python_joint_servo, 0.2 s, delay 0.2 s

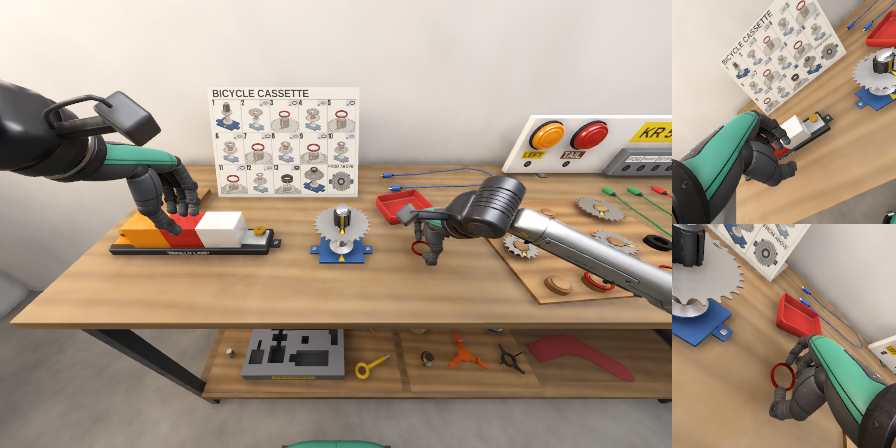R joints 58 60 -52 126 -136 82 -123, 489 -188 903, -1 -1 -100, 100 1 -1, 24, tips 16 20 107, 16 72 108, 7 45 63, -10 42 56, -22 42 51. L joints 101 81 -67 138 77 -86 56, 415 234 1057, 2 1 -100, -100 0 -2, 26, tips 15 -26 124, 21 -68 125, 4 -67 125, -12 -68 122, -28 -70 109. Torso joints 219. Base. Head 0 33. Camera 157 0 1275, 75 0 -67, 0 -100 0
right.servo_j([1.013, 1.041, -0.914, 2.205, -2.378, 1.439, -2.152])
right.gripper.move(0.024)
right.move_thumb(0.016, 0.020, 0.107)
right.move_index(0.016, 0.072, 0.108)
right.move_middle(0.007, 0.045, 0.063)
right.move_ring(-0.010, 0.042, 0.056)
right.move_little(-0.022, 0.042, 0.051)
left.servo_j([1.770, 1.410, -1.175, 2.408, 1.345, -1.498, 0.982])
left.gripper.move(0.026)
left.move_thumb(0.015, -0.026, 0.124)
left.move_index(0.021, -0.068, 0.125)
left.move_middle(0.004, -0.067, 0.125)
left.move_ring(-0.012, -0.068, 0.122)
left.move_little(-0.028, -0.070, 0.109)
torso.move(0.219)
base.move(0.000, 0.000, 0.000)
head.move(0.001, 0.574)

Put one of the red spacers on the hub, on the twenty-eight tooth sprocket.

right.servo_j([1.025, 1.040, -0.907, 2.207, -2.363, 1.453, -2.157])
right.gripper.move(0.009)
right.move_thumb(0.016, 0.025, 0.106)
right.move_index(0.017, 0.067, 0.107)
right.move_little(-0.021, 0.041, 0.052)
left.move_index(0.021, -0.067, 0.125)
left.move_middle(0.004, -0.066, 0.125)
